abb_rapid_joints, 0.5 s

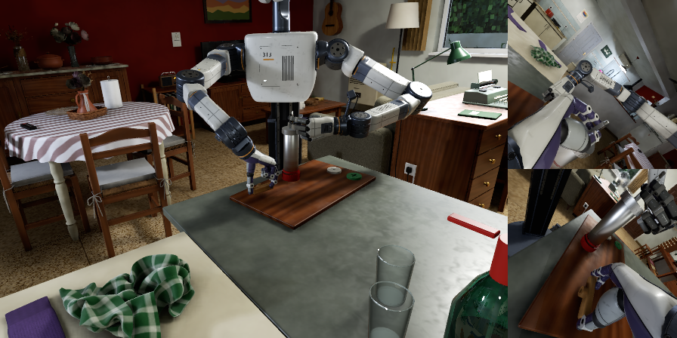R joints 79 12 -101 55 127 -74 -105, 560 -8 55, 6 4 -100, -72 70 -2, 73, tips 13 3 126, 26 103 125, 6 78 124, -10 41 57, -21 40 52. L joints 25 61 -50 116 155 -34 -10, 398 77 229, -45 -90 0, -90 45 0, 3, tips 15 -35 124, 26 -53 126, 6 -54 125, -10 -43 56, -22 -42 51. Torso joints 717. Base. Camera 1546 171 519, -91 -19 -37, -19 98 -4
T_ROB_R: MoveAbsJ [78.8,12.2,-101.2,55.1,126.6,-73.6,-104.6], vmax, fine, tool0;
T_ROB_R: g_MoveTo 72.5;
T_ROB_R: Set_thumb [13.4,3.2,126.2];
T_ROB_R: Set_index [25.5,103.3,125.2];
T_ROB_R: Set_middle [5.6,78.2,124.3];
T_ROB_R: Set_ring [-9.6,41.3,57.3];
T_ROB_R: Set_little [-21.2,40.0,52.1];
T_ROB_L: MoveAbsJ [25.2,60.5,-49.9,115.6,155.5,-33.9,-10.3], vmax, fine, tool0;
T_ROB_L: g_MoveTo 3.4;
T_ROB_L: Set_thumb [14.7,-35.4,124.1];
T_ROB_L: Set_index [25.5,-53.3,125.6];
T_ROB_L: Set_middle [5.9,-54.2,125.2];
T_ROB_L: Set_ring [-9.9,-42.8,55.6];
T_ROB_L: Set_little [-21.9,-41.9,50.7];
Set_torso [717.3];
Set_base [0.0,0.0,0.0];

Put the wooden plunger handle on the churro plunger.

T_ROB_R: MoveAbsJ [81.5,38.8,-94.5,97.6,122.6,-54.0,-106.5], vmax, fine, tool0;
T_ROB_R: g_MoveTo 57.6;
T_ROB_R: Set_thumb [18.2,39.7,124.1];
T_ROB_R: Set_index [21.3,70.3,129.2];
T_ROB_R: Set_middle [6.5,75.7,124.2];
T_ROB_R: Set_ring [-10.1,42.4,56.1];
T_ROB_R: Set_little [-21.4,41.2,50.9];
T_ROB_L: MoveAbsJ [24.7,60.2,-49.8,115.2,155.5,-34.2,-11.0], vmax, fine, tool0;
T_ROB_L: g_MoveTo 0.0;
T_ROB_L: Set_thumb [16.0,-58.7,115.0];
T_ROB_L: Set_index [20.6,-39.1,119.4];
T_ROB_L: Set_middle [5.2,-45.4,121.0];
T_ROB_L: Set_ring [-10.1,-42.6,55.7];
T_ROB_L: Set_little [-21.4,-41.5,51.1];
Set_torso [720.4];
Set_base [0.1,0.1,0.0];
